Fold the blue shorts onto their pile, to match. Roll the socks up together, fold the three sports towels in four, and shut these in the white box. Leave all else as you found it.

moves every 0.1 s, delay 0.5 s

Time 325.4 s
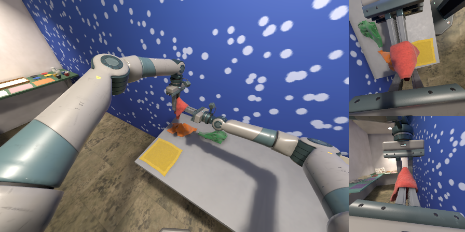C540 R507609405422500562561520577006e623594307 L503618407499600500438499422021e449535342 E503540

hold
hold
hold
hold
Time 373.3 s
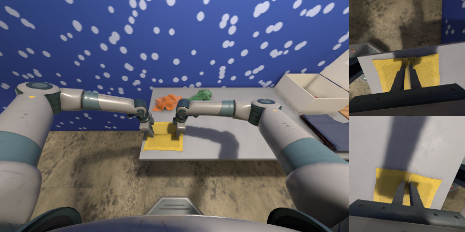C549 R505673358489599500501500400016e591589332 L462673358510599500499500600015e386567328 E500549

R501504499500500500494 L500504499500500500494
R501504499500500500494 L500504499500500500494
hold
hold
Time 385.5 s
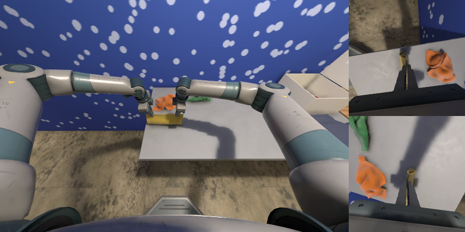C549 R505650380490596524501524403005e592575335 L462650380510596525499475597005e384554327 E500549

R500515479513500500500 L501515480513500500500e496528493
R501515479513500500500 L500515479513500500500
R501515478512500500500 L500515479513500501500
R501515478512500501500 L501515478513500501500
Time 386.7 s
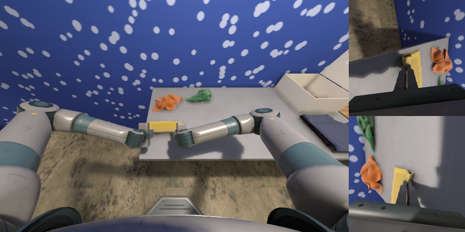C549 R505668359489574566501567425004e594600326 L462668360510574566500434575005e379584318 E500549

L500499499
R500499499501500500510 L500499499500500500510
R500498500501500500504 L500498500501500500504
R500497501500500500509 L500497501501500500509
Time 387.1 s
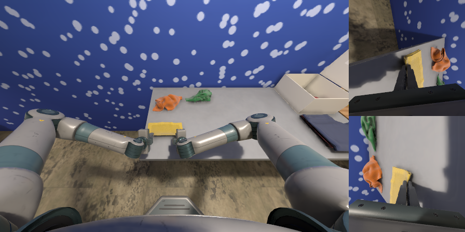C549 R505670357489571570501571429004e593603324 L463670357510571570500429571005e379588317 E500549

R501496502 L500496502
R501496503500500501508 L500496502500500500508
R501496503 L501495503
R500495502 L501495502
R500495497 L501495498
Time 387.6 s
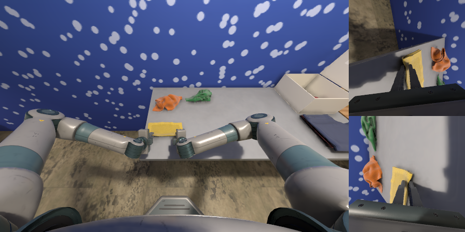C549 R505670357489570570501571429008e593603324 L463670357510570570500429571008e379588317 E500549

R500495491 L500495492
R501495485 L500494485
R501494481 L501494481e501502500
R501493482 L501493482
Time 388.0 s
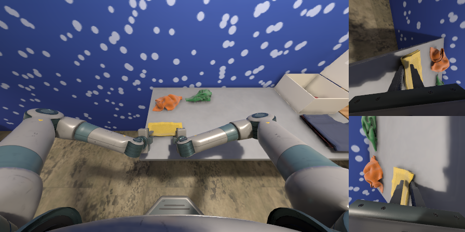C549 R505669358489570570500571429023e594602325 L462669358510570570499429571024e379587317 E500549

R500492485500500500503 L501492485500500500503
R500489492498500499500 L500489492498500500500
R500486497495500499504 L500486497495500500503
R501480501492500500500e503478510 L501481502492500500500
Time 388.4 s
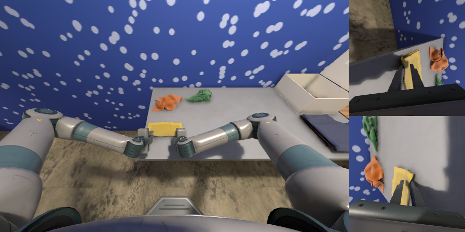C549 R505667354489570570500571429023e594603324 L462667354510570570499429571024e378587317 E500549

R501476503488500500503 L501477502488500500500
R501473504485500500500 L501472503485500500500
R501471504484500500500 L500470503483500500504
R500470503483500500500 L500469504483500500500
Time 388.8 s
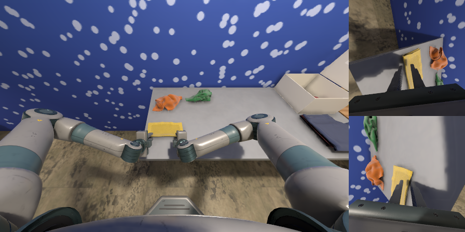C549 R505664350489571569501570428028e593602325 L462664351510571570499430572029e377585317 E500549

R500471502484500500505 L501471503484500500503e501456507
R500474502486500500500 L501475502486500500500e502460506
R500479501489500500500 L501479501488500500500e503470504
R500487501493500500500 L501486500
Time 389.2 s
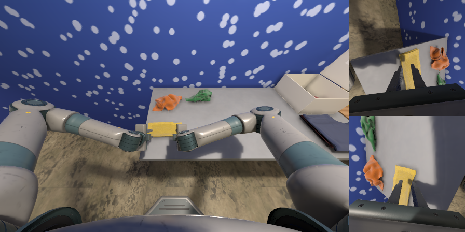C549 R505656352489581558501558419031e595591329 L463656352510581558499442581033e376572320 E500549

hold
R501498499
hold
R501499499
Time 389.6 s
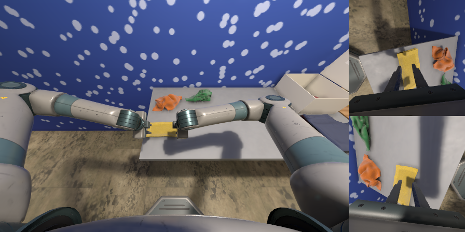C549 R505646353489590541501542409036e597581332 L462646353510590542499458591036e375557321 E500549

hold
hold
hold
R501500499
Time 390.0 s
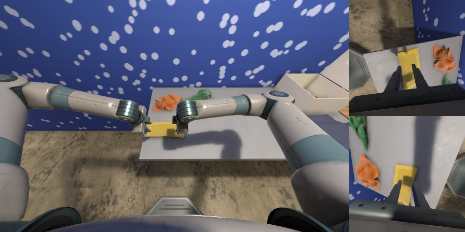C549 R505644353489592537501538407036e597580332 L463644353510592537499462593036e375556321 E500549

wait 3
B503500500
B511500501
B522500501
B533501502
B542501502
B547501503
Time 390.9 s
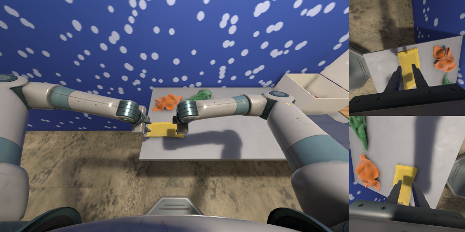C549 R505644353489592537501538407036e597580333 L463644353510592538499462593036e375556322 E500549

B548501503
L500498498500500500500 B545501503
R500498497 B539501502
B531501502
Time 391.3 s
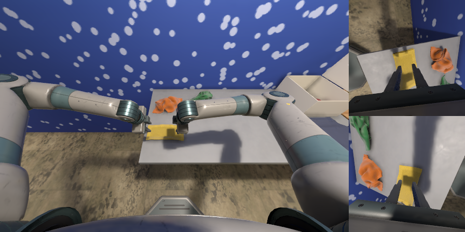C549 R505644354489592538501538407036e597580336 L462644354510592538499462593036e375556325 E500549

L501498497 B521500501
B509500500
hold
hold
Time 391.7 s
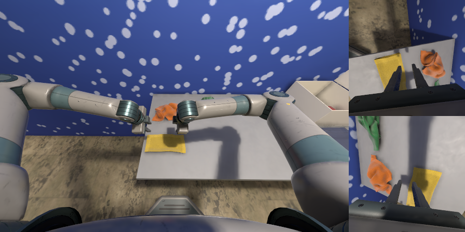C549 R505644353489592537501537407036e597580331 L462644353510592537499463593036e375556320 E500549

hold
hold
hold
hold
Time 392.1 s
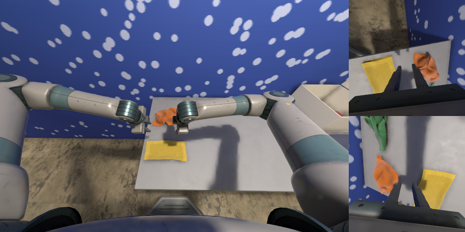C549 R505644352489592537501538407036e597580331 L462644353510592537499463593036e375556320 E500549

hold
hold
R498501505498500501500 L500501505498500499500
R495503512495500502503 L500503513495500499503
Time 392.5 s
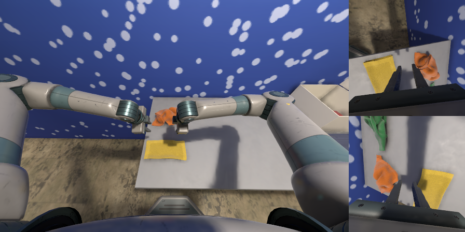C549 R505644353489592537501538407036e597580332 L463644354510592537499463593036e375556321 E500549

R493505519492500502500 L500505521492501498500
R491506523490500503500 L500506525490501497500
R490506526488500503500 L500506527489501497500
R489506527488500504500 L500506528488501496500
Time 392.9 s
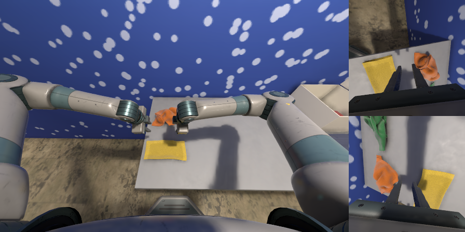C549 R505644353489592537501538407036e597580332 L463644354510592537499463593036e375556321 E500549

R489506528488500504500 L500506529488501496500
R489506527488500504503 L500507530488501496504
R490506526489500503500 L500507528489501497500
R490505524490500503500 L500506526490501497500
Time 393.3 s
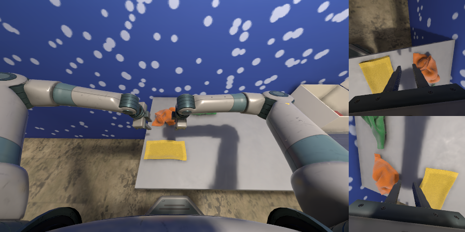C549 R502646360487595527500528404039e595580333 L462646361513595527499473596039e376555322 E500549

R492505520491500503500 L500504521491501498500
R494503516493500502500 L500503517493501498500
R497502509496500501500 L501501510
hold
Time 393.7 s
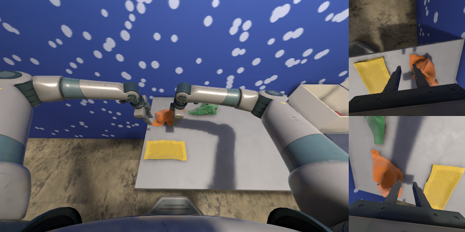C549 R498649372482598510499510400042e589580335 L462649373518598510500490599043e381556325 E500549

hold
hold
hold
R500506499503500500500 L502506501e507502504
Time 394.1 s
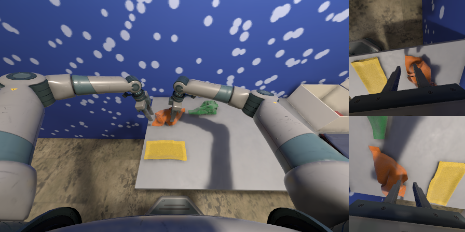C549 R495651378480598500499500400042e583581336 L462651380521598500501499600043e385559328 E500549

R499513499506500500495 L503514503500500500497
R498520498508500500500 L505522504
R498522498509500500493 L506526505
R498522499508500500500 L507528504
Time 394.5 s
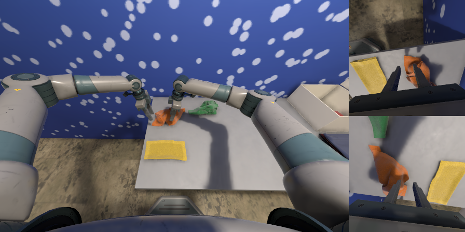C549 R495651379479598500499500400042e583581336 L462651381521598500501499600043e386559328 E500549

R499521499506500500500 L506527505500499500496
R499518499504500501500 L505524503
R500516499 L504519503
R500513499e497506499 L502514501
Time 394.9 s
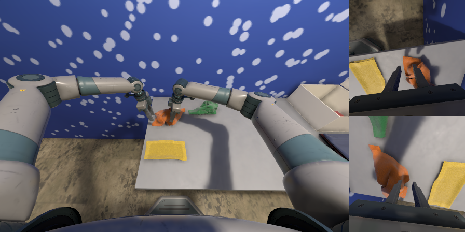C549 R494656378480598507499507400034e584585335 L463657382521598500501500600040e389563329 E500549

R501512499 L501510500
R501511499 L500508499e505503502
R501511499 L500507499e505502502
R500509499 L501505499e505502502
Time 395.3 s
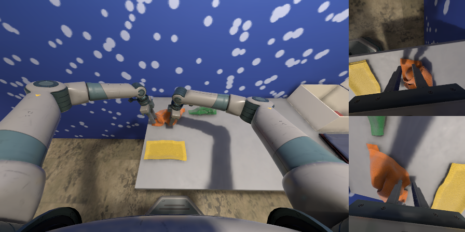C549 R494664378479597514499514401034e584589333 L465667384521598500500500600036e392569330 E500549

R500507499 L500505498e504505501
R500505499 Le504506501
R501503499 L500502499
hold
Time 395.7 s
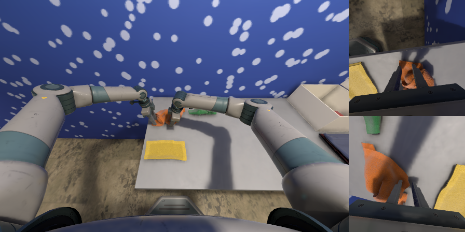C549 R494669378479597514499514401034e584591332 L465671384521598500500500600036e394570331 E500549

R501500499500500500492 L500502499500500501492
hold
R500500498500500500497 L500501499500500501495
R500500497
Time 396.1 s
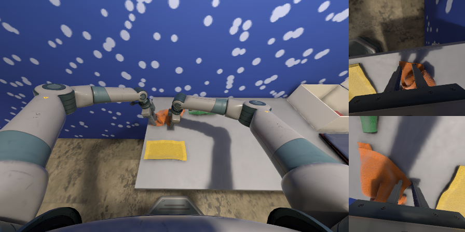C549 R494672378479597514499514401034e584592332 L465672384521598500500500600036e394571331 E500549

R500499496500500500494 L500501498500500500494
R501499496
R500499496500500500495 L500501498500500500494
R500500496
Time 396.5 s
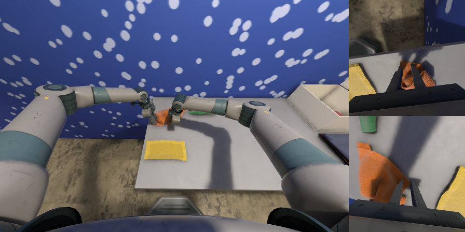C549 R494672378479597514499514401024e584592332 L465672384521598500500500600025e394571331 E500549

R500500496500500500496 L500501499500500500496
R501500496
R501500496500500500497 L500501499500500500496
hold
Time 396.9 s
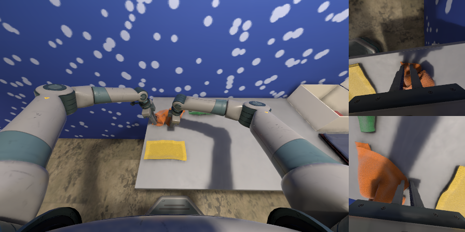C549 R494672377479597514499514401013e584593332 L465672384521598500500500600014e394571331 E500549

R500500496
R500500496
R500500496
R500500497500500500490 L500501498500500500490
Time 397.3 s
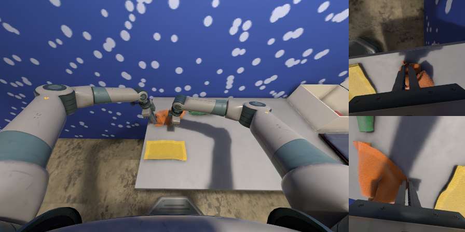C549 R494672376479597514499514401005e584593332 L465672384521598500500500600006e394571331 E500549

hold
hold
hold
hold
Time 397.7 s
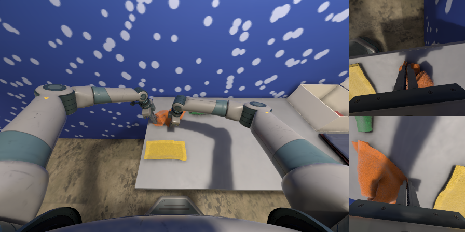C549 R494672375479597514499514401005e585593332 L465672384521598500500500600006e394571331 E500549

R502495500499500500500 L499497498
R503490501497500500500 L498492497
R505485503496500500500 L497486497
R505481503495499500500 L497481498
R506479502495500500500 L497478498
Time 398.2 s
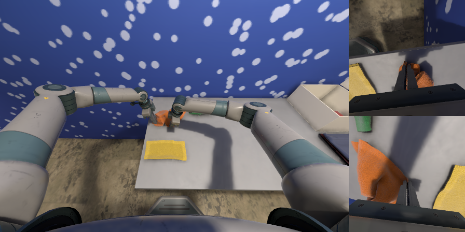C549 R494672375479597514499514401004e585593332 L465672384521598501500499600004e394571331 E500549

R507478502495500500500 L497477497
R508476503495500500500 L497475497
R508475503495500500500 L496474497
R508474502495500500500 L497474497e495485499
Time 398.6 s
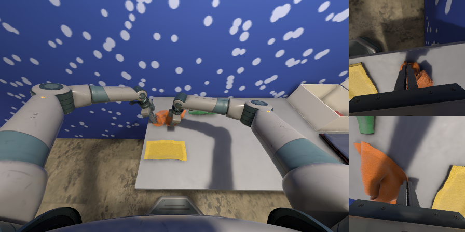C549 R495668376479597510499510401004e585590332 L464668384521598500500500600004e392569330 E500549

R508473502496500500500 L496473497e498484501
R510472502497500499500 L496472497
R512471501499500498500 L495470497500501501500
R514469501 L495469497
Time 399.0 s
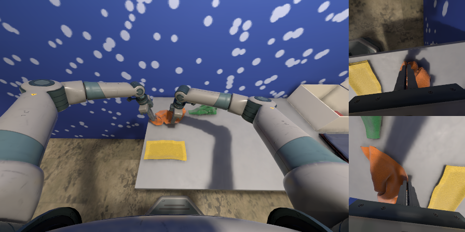C549 R498660377479598504499504400004e586586334 L463660383521598501500499600004e389564329 E500549

R515467501500500498500 L494467497
R516465501499500498500 L493465497500500501500
R517463501499500498500e508476503 L492463497500500502500e496479497
R517462500 L492461496e497478498
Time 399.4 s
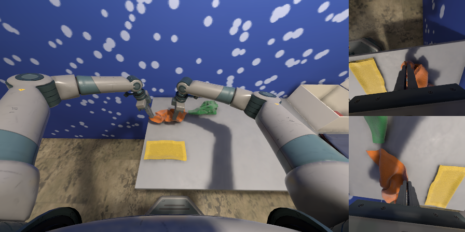C549 R501650378480598501499500400004e588581335 L461650382521598500501500600004e386558328 E500549

R517461500500500498500 L493460497499500502500e499477498
R518461500 L493460497500500502500
R518461500 L493461497500500503500
R517460500499500499500 L493461497
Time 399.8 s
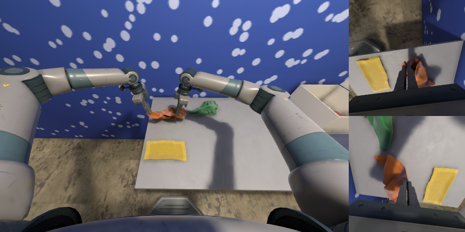C549 R506639379482598500499500400004e592573335 L459639382519598500501499600004e383552327 E500549

R515461500 L493461496499500502500
R514463499500500498500 L494463496500500502500
R512464499 L495464497500500502500e502480498
R511465498500499498500 L497465497500500502500
